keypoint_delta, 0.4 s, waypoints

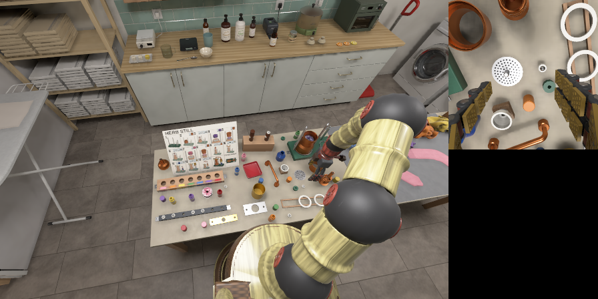R 486 952 462, 0 100 0, -12 0 -99, 87. Base. Camera 1895, 0 84 54, 100 0 0

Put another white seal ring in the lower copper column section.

R478580369484500501516500499 B500500500
